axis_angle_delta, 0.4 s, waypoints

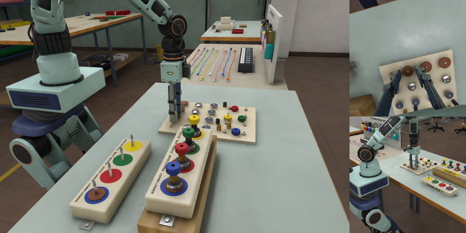R 443 21 899, 0 0 -100, -2 100 0, 46. Base. Camera 661 -720 1277, -26 85 -46, 96 27 -3

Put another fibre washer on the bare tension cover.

position: 0.1 0.0 0.0; rotation: 0.10 -0.99 0.00 0.5; gripper: 3.0
base: 0.0 0.0 0.0
